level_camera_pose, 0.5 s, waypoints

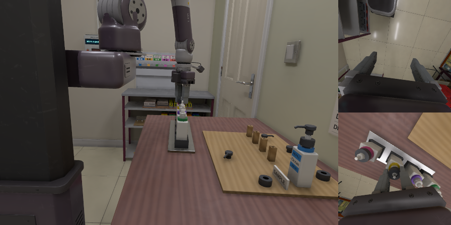R 60 171 871, 0 100 0, 63 0 -78, 30. L -568 37 991, 0 100 0, -100 0 -1, 94. Base. Camera 310, 1 25 97, 100 -4 0
R515543468500600500563500422030 L358509498500600500400500499094 B500500500

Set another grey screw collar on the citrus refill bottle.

R515544468500600500552500415000
